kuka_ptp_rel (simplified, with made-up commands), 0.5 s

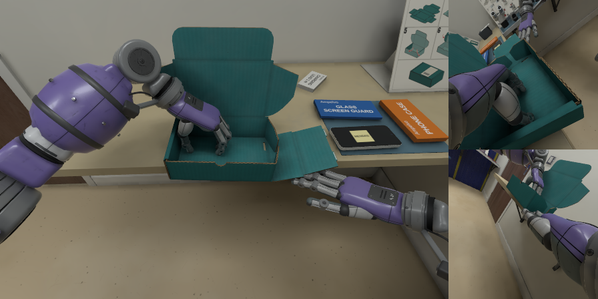R joints 20 78 -12 122 110 -21 -53, 426 -219 712, 22 29 -93, 56 74 37, 29, tips 56 104 74, 27 143 97, 5 152 104, -18 145 97. L joints 93 27 -48 85 84 -85 -47, 551 45 777, 0 0 -100, 3 100 0, 50, tips 15 -14 124, 21 -80 125, 4 -78 125, -12 -80 121. Torso joints 262. Base. Head 0 47. Camera 206 0 1144, 68 0 -73, 0 -100 0

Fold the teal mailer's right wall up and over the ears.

R: PTP_REL {A1 16.57, A2 -2.52, A3 -3.57, A4 -2.99, A5 -1.56, A6 -18.77, A7 3.35}
R: GRIP(29.7)
R: SET_index({index_x -1.2, index_y 0.1, index_z 1.1})
L: GRIP(46.5)
